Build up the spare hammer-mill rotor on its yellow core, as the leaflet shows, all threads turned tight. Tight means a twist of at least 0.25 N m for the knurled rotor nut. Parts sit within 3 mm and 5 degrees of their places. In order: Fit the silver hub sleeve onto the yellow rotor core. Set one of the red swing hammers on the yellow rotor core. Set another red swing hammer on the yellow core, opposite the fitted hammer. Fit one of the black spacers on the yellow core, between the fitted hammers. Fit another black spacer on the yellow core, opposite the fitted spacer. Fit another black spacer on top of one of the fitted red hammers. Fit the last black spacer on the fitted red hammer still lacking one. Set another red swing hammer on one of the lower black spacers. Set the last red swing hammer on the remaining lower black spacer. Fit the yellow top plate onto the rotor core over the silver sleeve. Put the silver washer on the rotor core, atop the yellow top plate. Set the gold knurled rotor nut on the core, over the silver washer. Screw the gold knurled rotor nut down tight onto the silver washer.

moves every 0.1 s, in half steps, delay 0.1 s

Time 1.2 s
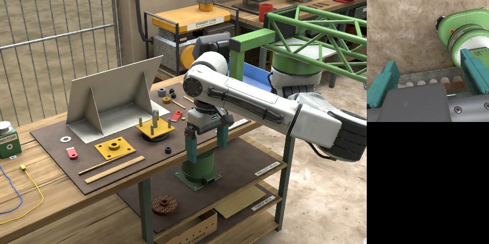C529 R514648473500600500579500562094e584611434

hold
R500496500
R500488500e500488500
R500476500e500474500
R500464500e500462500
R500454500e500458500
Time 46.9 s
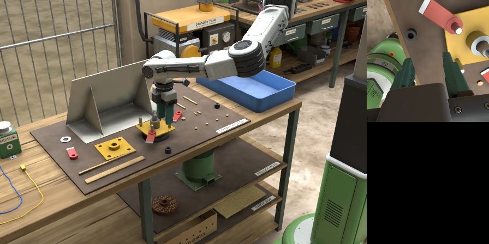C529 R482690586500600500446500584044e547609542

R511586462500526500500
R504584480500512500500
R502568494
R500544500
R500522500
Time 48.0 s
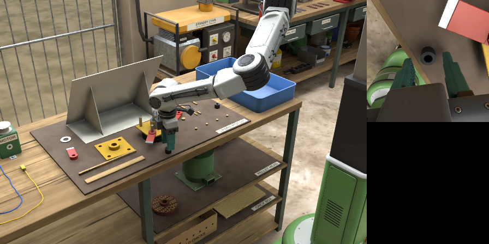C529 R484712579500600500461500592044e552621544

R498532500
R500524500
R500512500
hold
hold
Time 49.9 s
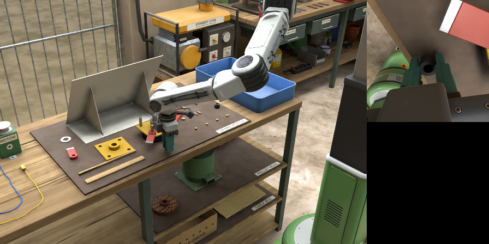C529 R484712579500600500461500592024e552619543

R500394510e498434480
R502396522
R501414552
R502436580
R502464600
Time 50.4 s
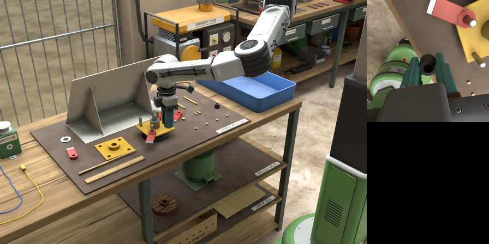C529 R484687586499600500461500592024e549607541

R502488604e441500531
R502520590
R503544564
R503550534
R500540514
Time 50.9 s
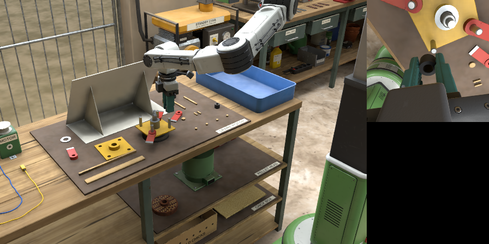C529 R485690608500600500461500592024e538612548

R500522502
hold
hold
hold
R500510500
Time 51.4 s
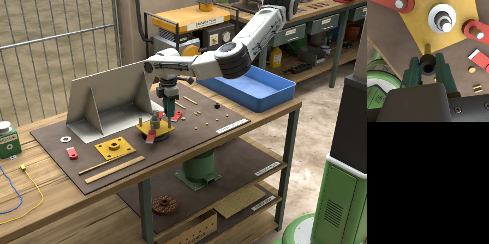C529 R485694609500600500461500592024e538613549

R500522500
R500530500
R500532500498500500500
R500540500
R502544500e498518508
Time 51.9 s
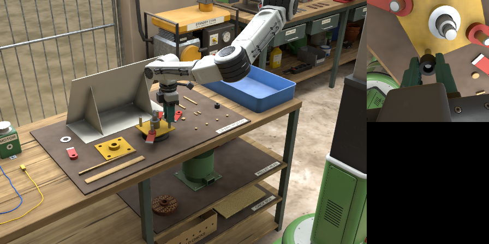C529 R484701609500600499461500592024e538617550

R502538500
R500524500
R500512500
hold
hold
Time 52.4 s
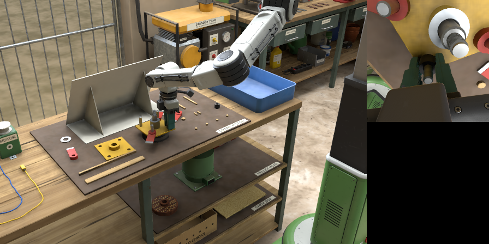C529 R485708609500600499461501592024e537621552

R500500500500500500515
hold
hold
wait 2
R500498500
hold
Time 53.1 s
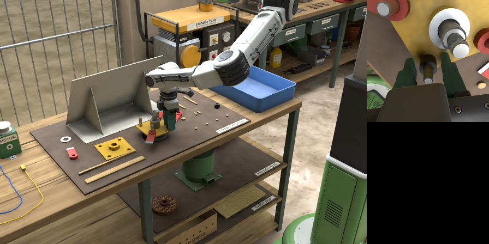C529 R485708609500600499461501592039e537621552

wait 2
R500476500
R502448500
R504420504500502500500
R512408512500506500500e496446484
R533426539500520500500e490454492
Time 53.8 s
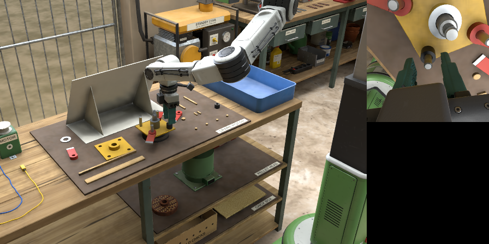C529 R485699609500600499461500592039e537616550

R557456565500532500500e482476506
R572490584500540498500e474500517
R576510586500542498503e465512529
R576522588500542498500e459520537
R576526588500542500505e457528545
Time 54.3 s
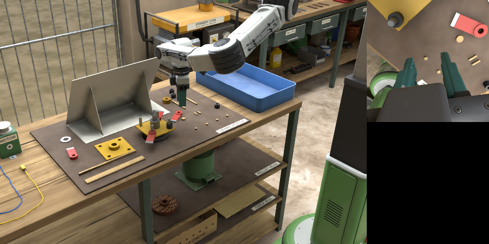C529 R499689625500600499488501599039e532611552

R574528586502542500500e455530553
R574530586502542498506
R574530586500542498500
R574530588500542500500
R576528588500542500500
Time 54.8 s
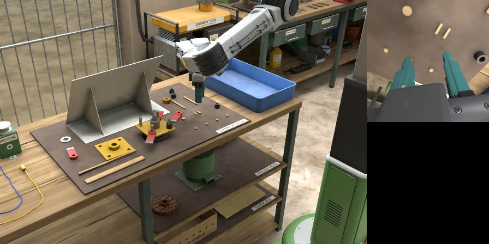C529 R518697648500600500526500597045e520619567

R574528584500542500500
R566536575502538500500e466536593
R553544561502530500500e480536582
R533546537500518500500
R514540516
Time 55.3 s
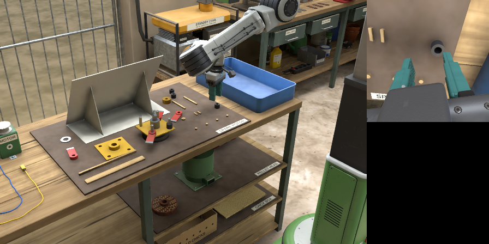C529 R537707669500600500559500581045e510632594

R502524504
hold
hold
hold
hold
R500514500
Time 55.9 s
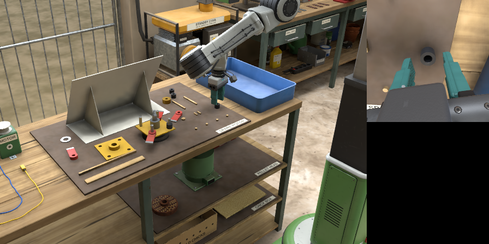C529 R538712670500600500560500580045e511634594

R500528500
R500532500
R502524500
R502514500
hold
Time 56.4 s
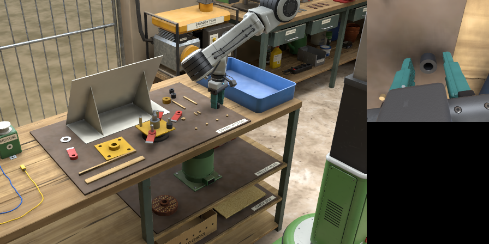C529 R538718670500600500560500580045e512636595

hold
R500498500500502500468
hold
hold
hold
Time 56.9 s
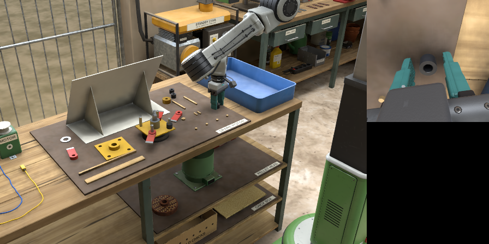C529 R538718670500600500560500580044e512636595

hold
hold
hold
hold
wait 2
R500478500
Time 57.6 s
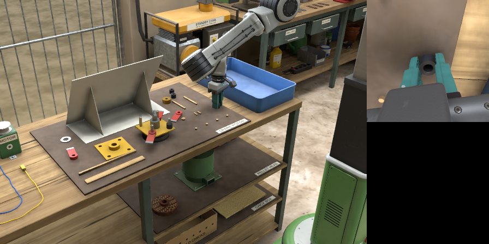C529 R538718670500600500560500580024e512636595

R498452498
R490426492
R480414484
R455426467
R431446451e499434434
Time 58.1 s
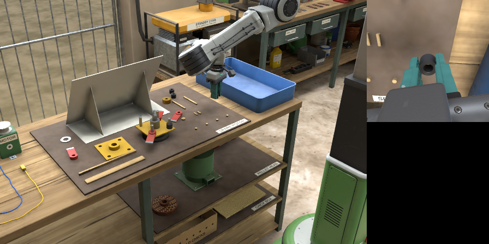C529 R535702668500600500560500580024e510630592

R417462440e510434424
R413468436e518438426
R411470436e521442432
R413470436e523446438
R413472436e523452448
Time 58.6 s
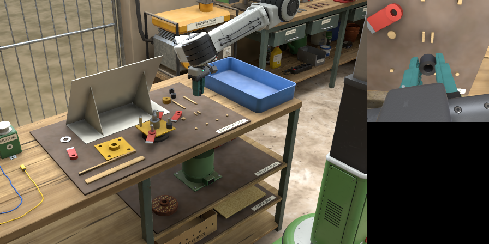C529 R513693652500600500560500580024e512613574

R411472436e523458456
R409474438e521464464
R409478438e519474472
R409482438e514478478
R409484438e510482484
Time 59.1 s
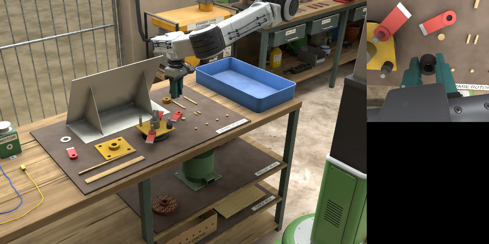C529 R490687636500600500560500580024e518603563

R409486438e508488488
R409490436e502492496
R409496436
R409502438
R423524448
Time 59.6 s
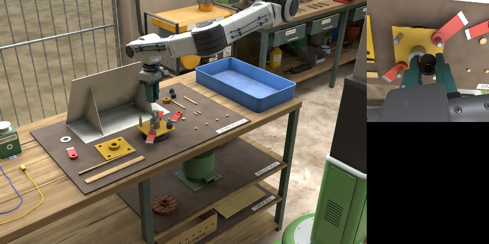C529 R466684619500600500560500580024e519601561

R443544461
R468550479e492528518
R488540492e496522512
R498522500e498510506
R502510502
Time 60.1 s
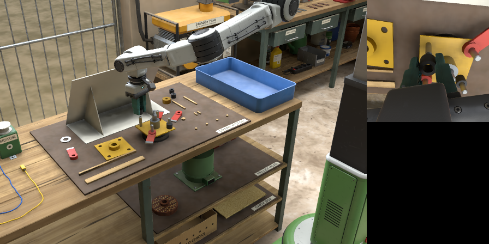C529 R455694612500600500560500580024e517607565

hold
hold
R500510500
R500520500
R502528500
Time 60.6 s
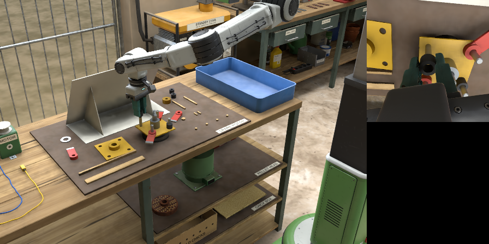C529 R455696612500600500560500580024e517608566

R502532502
R502540500
R500544500
R500538500
R500526500
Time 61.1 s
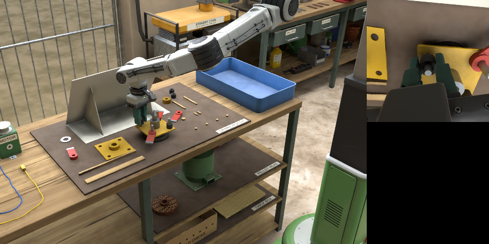C529 R455706612500600500560500580024e517614568

hold
R500502500e498494500
hold
hold
hold
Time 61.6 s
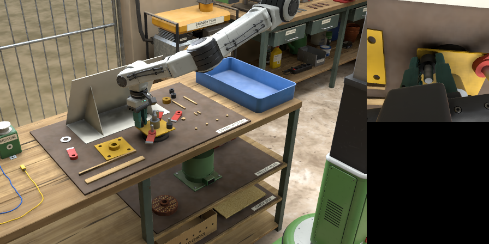C529 R455708612500600500560500580024e517616569

R502500500502500500515
hold
hold
R500500500
hold
hold
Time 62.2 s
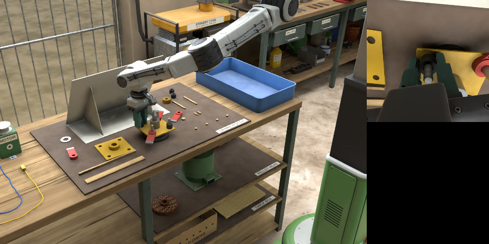C529 R455708612500600501560500580031e517616569

hold
hold
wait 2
R500476500
R500450500
R502420502
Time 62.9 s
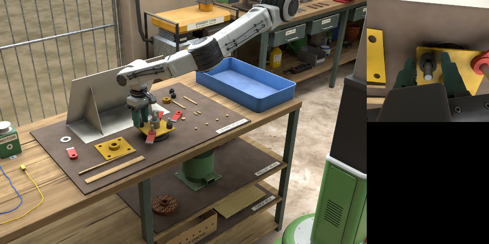C529 R455703612499600501560500580039e517613567

R512408510498496500500e502442478
R533420533498488504500e504444478
R557446557500482508500e506460482
R572476574500478508500e504480490
R576494580500476510500e496496504
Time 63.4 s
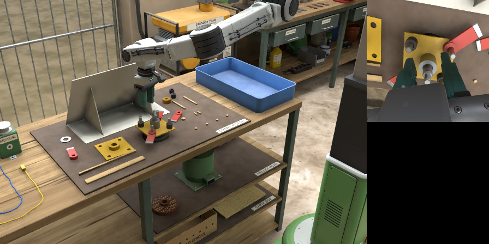C529 R463687621495600500553503585039e518603563

R578504582500476510500e490502512
R578506582502474510500e484506520
R576508582502474510500
R574510586502474510503
R564516591504474512500
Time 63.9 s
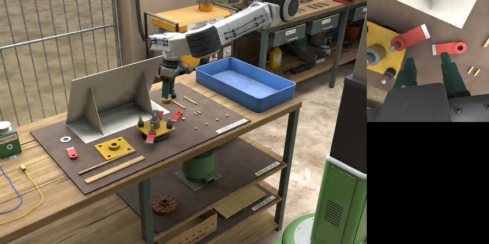C529 R484688642486599498532506595039e515604567

R552526597504476512504
R540532601504476510500e462554591
R532534605504476510500e464552601
R522534606504476510500e470552607
R510534606504476512500e478552610
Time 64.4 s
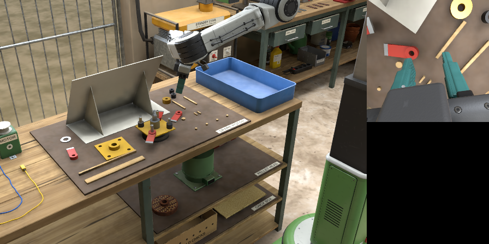C529 R495696668476597497510505599043e506616587

R490530606506476512500e486546608
R472528603506476512503e492538604
R460532589506480510500e498530592
R461540571506484508500e504528574
R473540541504490506500e507524546
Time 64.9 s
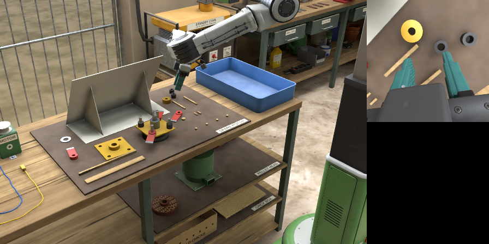C529 R490705694468595495489502599046e503627614

R488536518e508520522
R496522504e504510504
hold
hold
hold
hold
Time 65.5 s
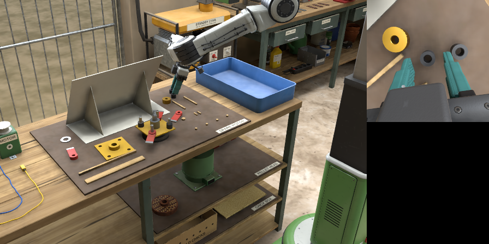C529 R488711698466594495486500599046e504631621

R494514498
R488528498
R488530498
R492522498
R498512498
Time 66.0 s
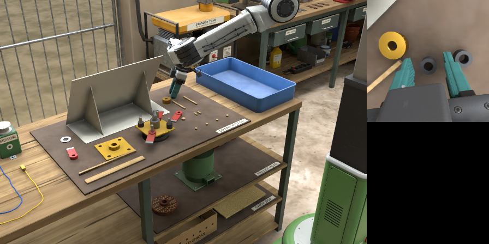C529 R485716697466594495486500599046e505633621

R500504500
hold
R500498500500500500467
hold
hold
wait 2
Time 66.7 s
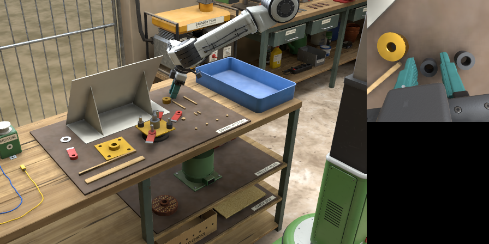C529 R485717697466594495486500599032e506634621

hold
hold
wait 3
R500476500
R502450498e488474490
R508422488e482460478
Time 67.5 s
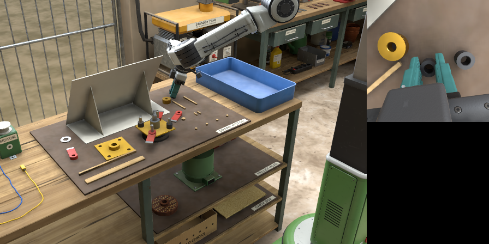C529 R485715697466594495486500599024e505634621

R519414472e483458464
R539430445500500500500e491468440
R554454421e504482420
R550468403e512484406
R534472395e518478398
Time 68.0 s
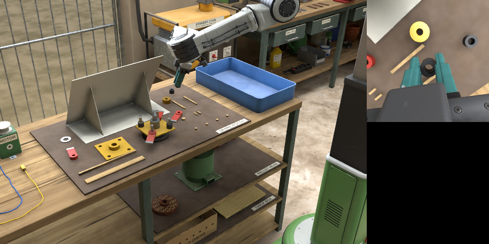C529 R494697684466594496487499599024e503624603

R510474388e524468390
R488472388e530460389
R470472387e538454389
R462474389e544450397
R454474395e546448407
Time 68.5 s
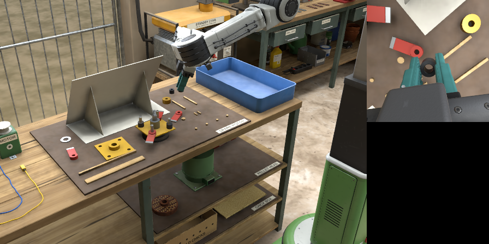C529 R493690656466594496486500599024e512614575

R444476401e548452417
R432478407e543454433
R426484414
R430506427
R441528441
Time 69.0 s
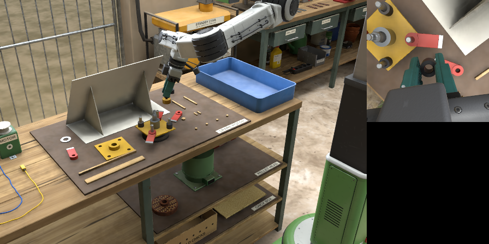C529 R478685633466594496486500599024e521604560

R465540465
R486538488
R498524498
R502508500
R502500500
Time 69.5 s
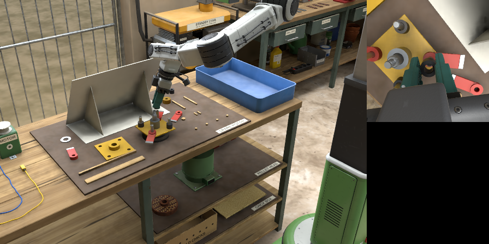C529 R470693625466594496486500599024e524608558

Re496494502
hold
hold
hold
R500508500
